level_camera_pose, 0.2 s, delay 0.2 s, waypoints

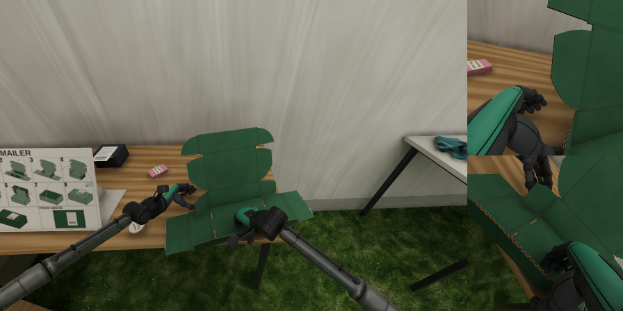R 38 598 317, 2 100 -2, -47 3 88, 56, tips 15 11 124, 21 82 126, 4 82 125, -13 82 122, -28 84 109. L -156 570 442, 73 65 20, 26 0 -97, 74, tips 14 -3 125, 21 -92 126, 4 -92 125, -12 -93 122, -27 -94 107. Base. Head -2 36. Camera 1397, 0 62 78, 100 0 0
R510650329502600498453503588056t500500500i500500500m500500500r500500500l500500500 L461643360573565520526500403074t500500500i500500500m500500500r500500500l500500500 B500500500 E500500

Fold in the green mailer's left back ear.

R510653328504600494453507588055t500501500i500498501m500503501 L468640359579557521525500403070t501497500i500504500m500505500r500504500l500504502
